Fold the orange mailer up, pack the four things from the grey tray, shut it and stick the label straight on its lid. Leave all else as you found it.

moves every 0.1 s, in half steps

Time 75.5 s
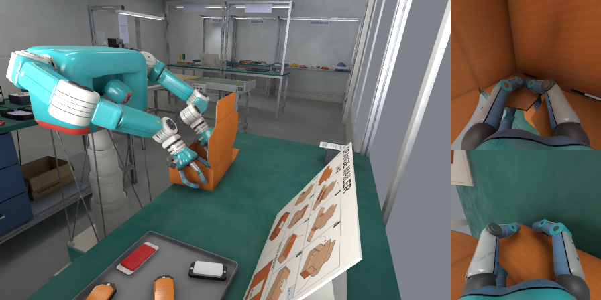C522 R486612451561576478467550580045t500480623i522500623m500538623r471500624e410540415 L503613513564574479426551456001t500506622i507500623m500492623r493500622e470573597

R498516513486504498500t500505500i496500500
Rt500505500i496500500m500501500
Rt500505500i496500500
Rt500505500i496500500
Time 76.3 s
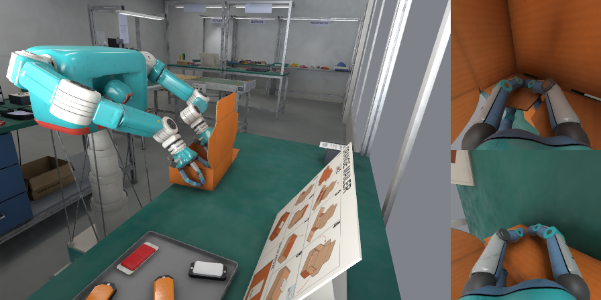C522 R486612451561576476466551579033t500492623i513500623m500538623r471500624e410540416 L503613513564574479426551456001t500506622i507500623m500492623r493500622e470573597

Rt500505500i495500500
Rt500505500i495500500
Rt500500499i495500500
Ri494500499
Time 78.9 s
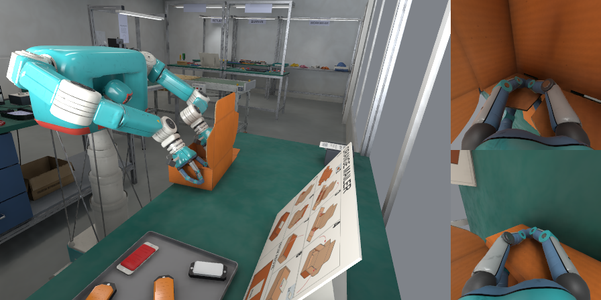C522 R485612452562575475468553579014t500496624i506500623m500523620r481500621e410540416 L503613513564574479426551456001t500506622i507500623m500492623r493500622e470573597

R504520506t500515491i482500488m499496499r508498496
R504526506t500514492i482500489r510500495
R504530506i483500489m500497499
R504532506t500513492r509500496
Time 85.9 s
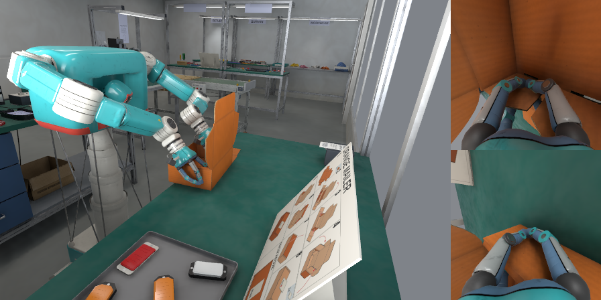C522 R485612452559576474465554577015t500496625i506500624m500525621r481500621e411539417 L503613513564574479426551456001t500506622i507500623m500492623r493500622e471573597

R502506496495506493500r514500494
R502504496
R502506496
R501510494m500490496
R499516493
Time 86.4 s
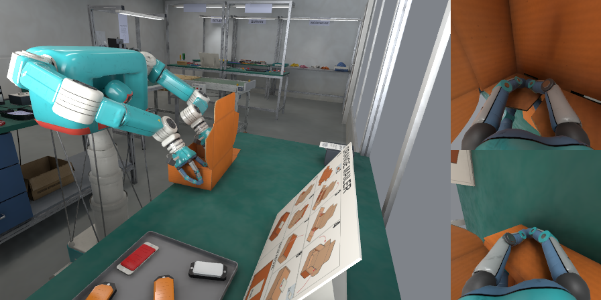C522 R485612452560576473466554577015t500496625i506500624m500525621r481500621e411539417 L503613513564574479426551456001t500506622i507500623m500492623r493500622e471573597

R498522490r514500493
R498528490
R497534488
R497538488
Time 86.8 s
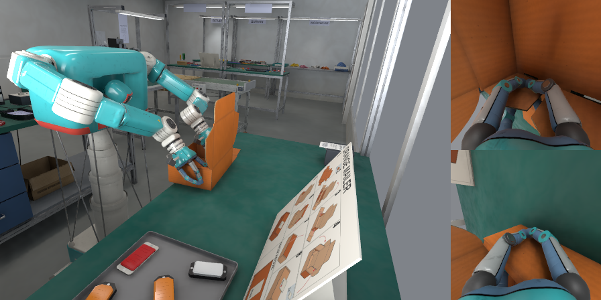C522 R485612452560576474466554577015t500496625i506500624m500525620r481500621e411540416 L503613513564574479426551456001t500506622i507500623m500492623r493500622e471573597

R495540487
hold
R495540487
Rm500491497
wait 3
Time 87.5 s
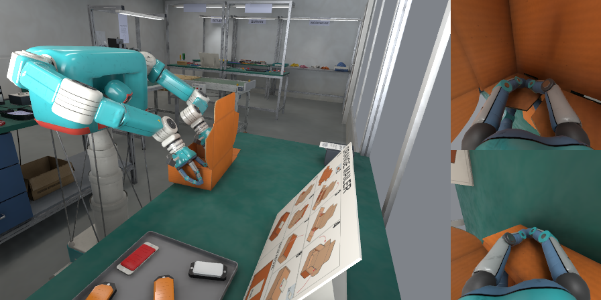C522 R485613452559576474466553578015t500496625i506500624m500524620r481500621e411540416 L503613513564574479426551456001t500506622i507500623m500492623r493500622e471573597

R496534485m500492497r513500494
R495528482495506493500t500516490i480500487
R495522482m500493498r512500495
R496518480i481500488
R494522480r512500495
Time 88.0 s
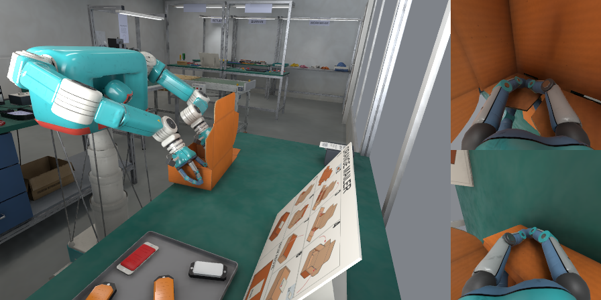C522 R484612452560576474466553578015t500496625i506500624m500525621r480500621e411540416 L503613513564574479426551456001t500506622i507500623m500492623r493500622e471573597

R495528478
R494532475 L497506501
R492536474494504495500t500515491m500493498
R492540474r512500495
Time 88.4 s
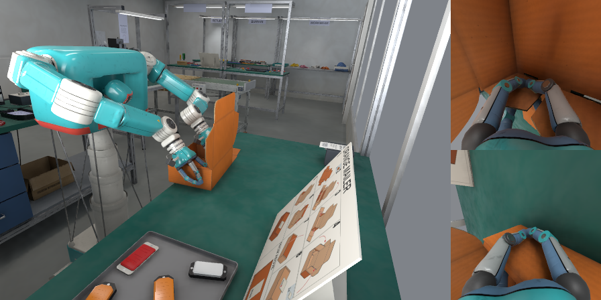C522 R484613452560576474466553578015t500496624i506500624m500525621r480500621e411540416 L503613513564574479426551456001t500506622i507500623m500492623r493500622e471573597

R491544473
hold
Ri482500488
hold
hold
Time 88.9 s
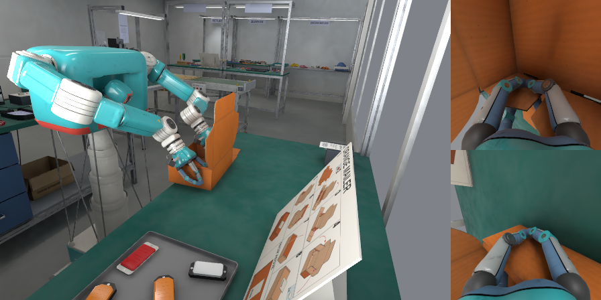C522 R484613452559576474466552578015t500496625i506500624m500525621r480500621e411540416 L503613513564574479426551456001t500506622i507500623m500492623r493500622e471573597

hold
R494530480495504493500t500514491i483500489m500495498r510500495
R497514488495504491500t500514492i484500490m500496499r509500496
R498500495t500513493i484500491m500497499
R497490501i485500491r508500497
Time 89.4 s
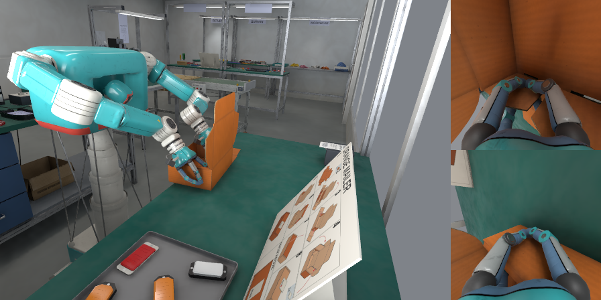C522 R484612452559576474467552579016t500496625i506500624m500525621r480500621e411540416 L503613513563574479426551456001t500506622i507500623m500492623r493500622e471573597

R496484505
R492484507t500512493m500497499
R487490509i485500492r507500498
R484498510500500496500
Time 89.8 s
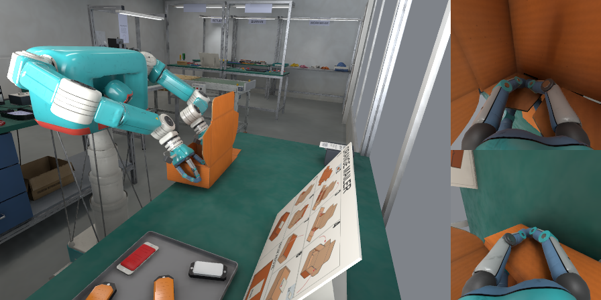C522 R483610452560575472469554578016t500496625i507500624m500525621r481500621e410539416 L503613513564574479426551456001t500506622i507500623m500492623r493500622e471573597

R488504507r506500497
R491508505m500498499r506500497
R493514501i486500491
R494516499
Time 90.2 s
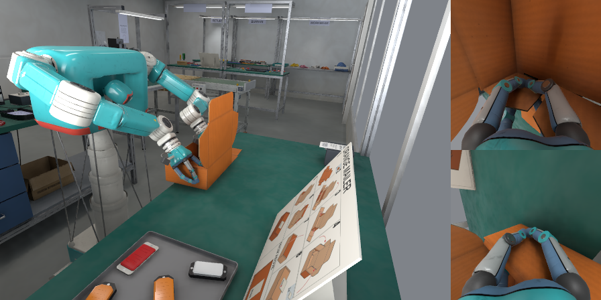C522 R481612452560574472470554578016t500495625i506500624m500525621r481500621e410540415 L502613512563574478426551457001t500506622i507500623m500492623r493500622e471573597

R494522495
R491528491i486500492
R488534488
R487540485
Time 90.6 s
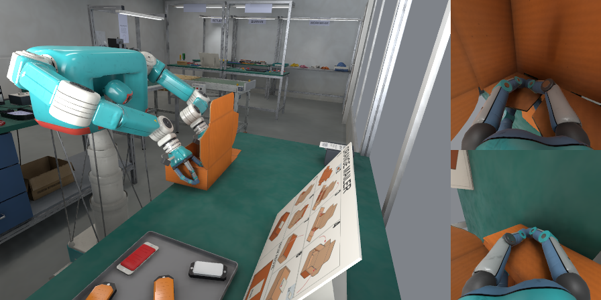C522 R481612453560576473469553579016t500495625i507500624m500525620r481500622e410541415 L502613512563575478425551457001t500506622i507500623m500492623r493500622e471573597

R486542482 Li468500472m500530475r532500472
R486546482m500499500
hold
hold
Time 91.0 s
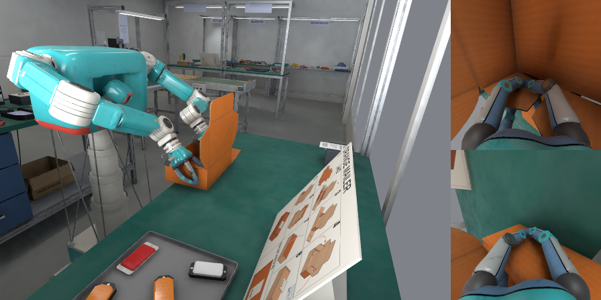C522 R481613453559576473469552580016t500495625i507500624m500525621r480500621e410541415 L502613513563574478425551457001t500506622i507500623m500492623r493500622e471573597

hold
hold
hold
R488540483t500516490i481500488m500493498r512500495 L504500502498496508500t500489493i482500488m500517489r518500488
R489536486t500518489i479500486m500491497r514500494 L503492499498496519500t500499500i499500500m500501500r501500500
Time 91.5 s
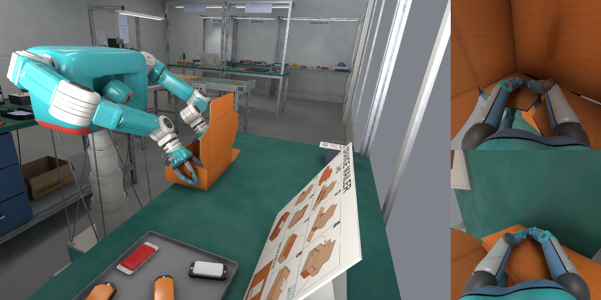C522 R481613453558577473469552580016t500495625i506500624m500525621r480500621e410541415 L502613512561576478424548456001t500507622i507500623m500492623r492500622e471573597

R490532489t500519488i477500485m500489496r516500493 L505482498504496529500t500501500i501500500m500499500r499500500
R491528491 L506474496511498536500t500502500i503500500m500497500r498500500
R492526494e496516500 L504474495515500543500t500503499i503500499m500496499r497500499
R493522497 L501480498518500546500t500508499i509500499m500492499r493500499
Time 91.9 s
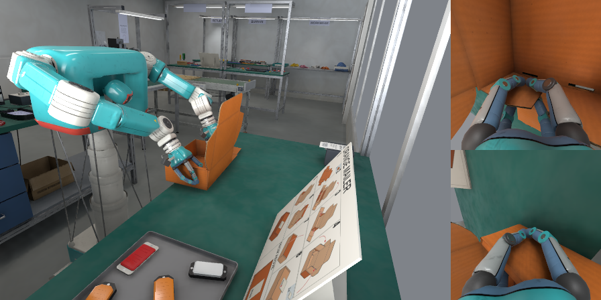C522 R481613452559577474468552580015t500496625i506500624m500524621r482500621e409540415 L503610512543589484416533457006t500509623i510500624m500489623r489500623e474568593

L504480497517500544500t500518500i519500499m500484500r483500499
L503480495515500538500t500523501i524500500m500478501r472500499
R493522497 L497486488510500529500t500520501i521500501m500479501r469500498
L492492480506500520500i513500500r474500496
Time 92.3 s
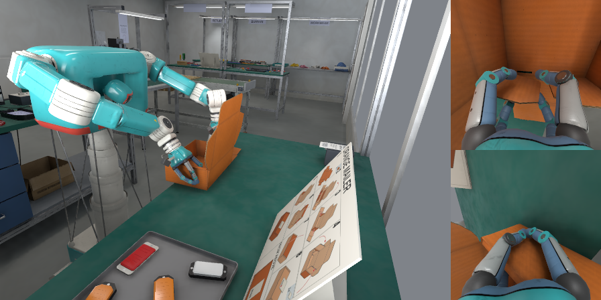C522 R481613453559576474468552579015t500495625i506500624m500524621r482500621e410540415 L502606512511599496409509459049t500532623i532500623m500470623r465500622e476562583

L489496477503500512500i506500500r490500499
L486498473504500506500t500502500r503500502
L481500471m500499500r508500503
L479500470r508500502
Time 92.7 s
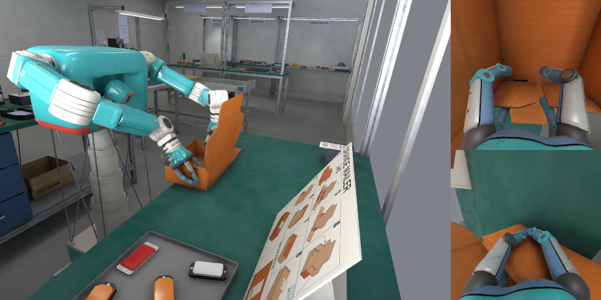C522 R481613452559576473468552579015t500495625i506500624m500524621r482500621e410540415 L499606507505600498409504459063t500537623i537500623m500461623r456500622e475561576

L477500469497500496500m500501499
L480502468495500491500m500503499
L487506467494500484500
L495508469492500479500m500503500e496504494
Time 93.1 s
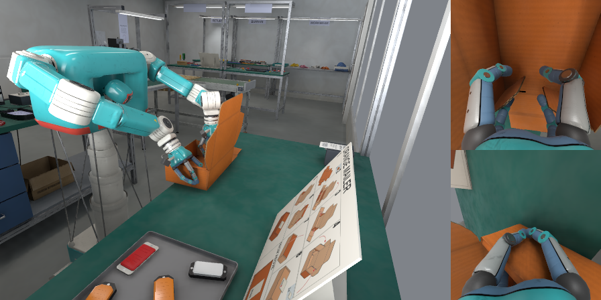C522 R481613452559576474468552579015t500495625i506500624m500524621r482500621e410540415 L495607499512599496409509459063t500537623i537500623m500461623r462500623e473562572

L500510473491500478500
L504508478492500480500m500502500
L501506485494500486500
L499502493497500492500m500501500
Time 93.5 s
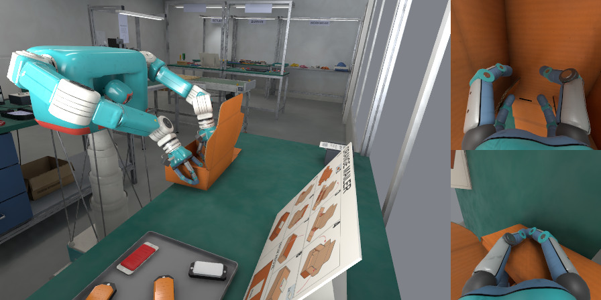C522 R481613452559576473468552579015t500495625i506500624m500524621r482500621e410540415 L496609494526596490411520458061t500537623i537500623m500463623r462500623e472563572

hold
L501500498
hold
hold
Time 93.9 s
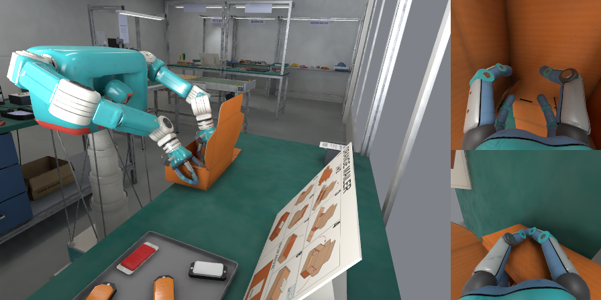C522 R481613452559576473468552579015t500495625i506500624m500524621r482500621e410540415 L496609494527596490411521458061t500537623i537500623m500463623r462500623e472564572

L498478504504508502500t500496500i496500500m500504500r504500500
L497456507506518505500t500495500i495500500m500505500r505500500
L497438507508532506500t500495500i495500500r505500500
L494432504511544505500t500495500i495500500m500504500r505500500
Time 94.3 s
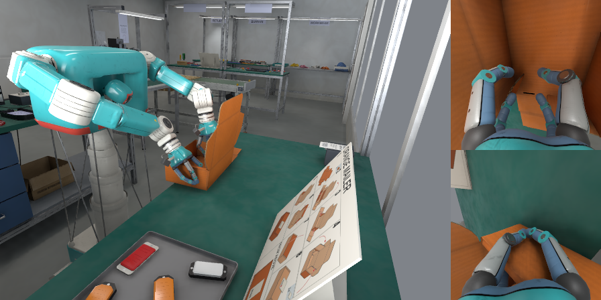C522 R481613452559576473468552579015t500495625i506500624m500524621r482500621e410540415 L495601495523597490406519472052t500533623i533500623m500468623r466500623e475559572

L491440496511558501500t500495500i495500500m500504500r505500500
L487456485509568495500t500495500i495500500m500504500r505500500
L487470481508572493500t500495500i495500500m500504500r505500500
L489480477506574492500t500495500i495500500m500504500r505500500e507472495
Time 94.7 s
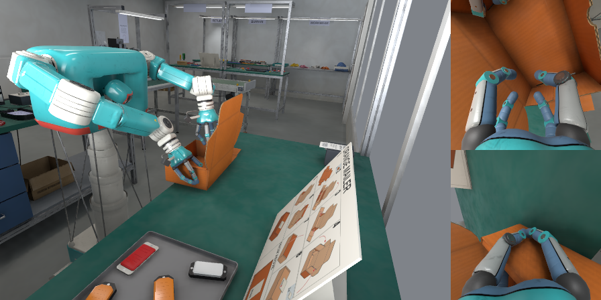C522 R481613453559576474468552579015t500495625i506500624m500524621r482500621e410540415 L492591493519597487404521520042t500527623i528500623m500472623r472500623e477552571

L488486474504574491500t500495500i495500500m500504500r505500500e506474496
L488486474504572491500t500495500i495500500m500504500r505500500
L488490474505572489500t500495500i495500500m500504500r505500500
L490492471503574488500t500495500i495500500m500504500r505500500
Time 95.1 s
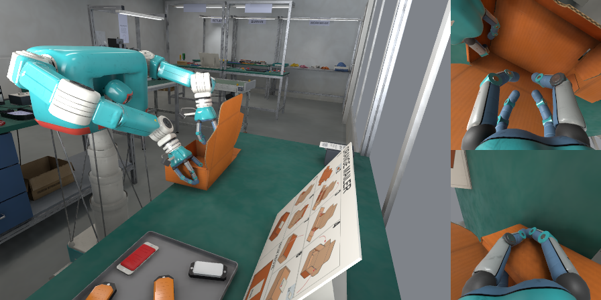C522 R481613453559576474468552579015t500495625i506500624m500524621r482500621e410540415 L490588488517597482427525563032t500522623i523500623m500476623r476500623e478547570

L491492472502574486500t500495500i495500500m500504500r505500500
L494492471502572486500t500495500i495500500m500504500r505500500
L495496469503572484500t500495500i495500500m500504500r505500500
L495498469502572481500t500495500i495500500m500504500r505500500
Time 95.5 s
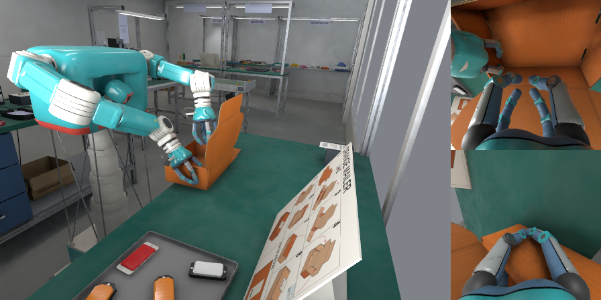C522 R481613453559576474468552579015t500495625i506500624m500524620r482500621e410540415 L489587482515596476474527593022t500515623i518500623m500480623r482500623e478544566

L496500467501572480500t500495500i495500500m500505500r505500500
L498502468501572480500t500495500i494500500m500505500r505500500
L500502467501570479500t500495500i494500500m500505500r506500500
L501502465500570476500t500495500i494500500m500505500r506500500
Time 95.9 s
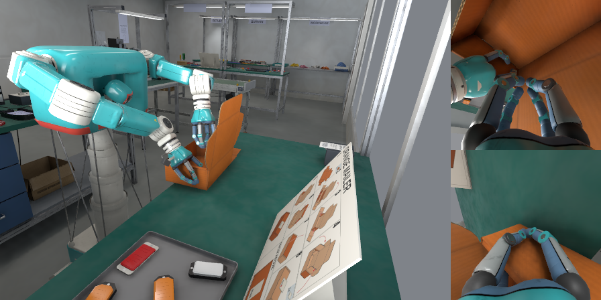C522 R481613453559576474468552579015t500495625i506500624m500524620r482500621e410540415 L488588475513594470530525592011t500509623i512500624m500485623r487500623e476542563

L499504464498572477500t500495500i494500500m500505500r506500500
L500506467500572478500t500495500i494500500m500505500r506500500
L500504467500570476500i494500499m500505500r507500499e492490480
L502502468500564478500m500505500
